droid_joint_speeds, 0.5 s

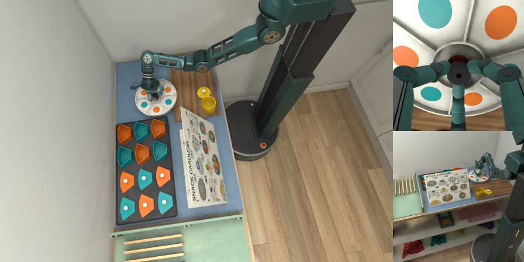R joints 9 50 57 39 -94 111, 643 -17 57, -1 0 -100, -38 -92 1, 26, tips 0 -21 152, 19 11 152, -19 11 152. Torso joints 669. Base. Camera 434 668 1117, 1 -37 -93, -99 14 -6

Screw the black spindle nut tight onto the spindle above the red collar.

[-0.17, -0.28, 0.57, -0.95, 0.51, 1.73, 0.92, 0.000, -0.016, 0.012, 0.021, 0.014, 0.020, -0.021, 0.013, 0.017, 0.000, 0.000, 0.000, 0.000]
